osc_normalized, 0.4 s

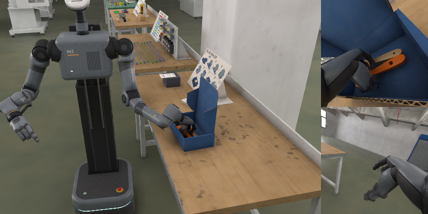R 507 -224 146, 27 49 -83, 88 23 42, 52, tips 17 -1 124, 28 93 125, 6 44 75, -13 40 67. L 373 525 15, -16 -1 -99, 50 -86 -7, 7, tips 17 -29 108, 25 -59 109, 6 -45 63, -14 -43 56. Base. Camera 1713 208 907, -88 11 -46, 13 99 -1

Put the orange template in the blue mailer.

[0.000, 0.000, 0.000, 0.000, 0.000, 0.000, -0.10, 0.000, 0.000, 0.000, 0.000, 0.000, 0.000, 0.000, 0.000, 0.000, 0.000, 0.000, 0.000, -0.002, 0.035, 0.038, 0.000, 0.000, 0.000, 1.00, 0.000, 0.000, 0.000, 0.000, 0.000, 0.000, 0.000, 0.000, 0.000, 0.000, 0.000, 0.000, 0.000, 0.000, 0.000]
